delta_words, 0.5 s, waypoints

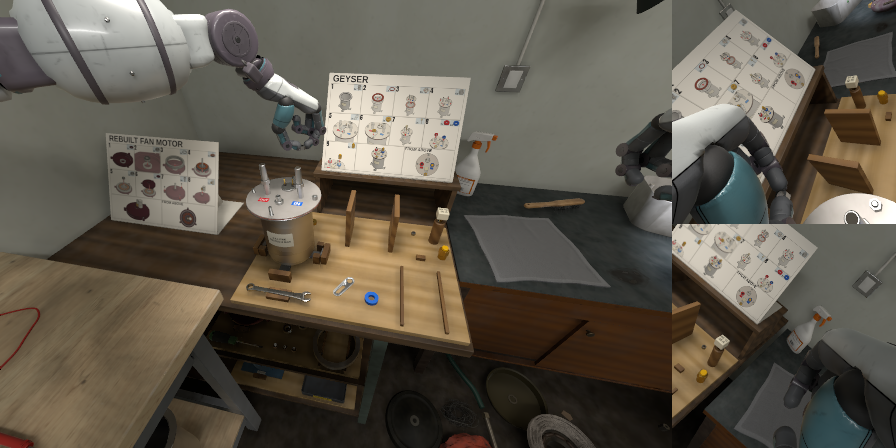R 472 209 328, -1 100 0, -1 0 100, 11, tips 24 36 133, 26 80 136, 9 54 93. L -83 258 602, 0 100 1, -83 0 -55, 1, tips 24 -42 132, 27 -70 135, 9 -56 78. Base. Head 11 40. Camera 580, 0 64 77, 100 0 0

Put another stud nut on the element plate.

R right 0 open 1t500500500m500500499 L left 17 down 10 away 12 cw 21 close 1t501494498i501507496m500500500
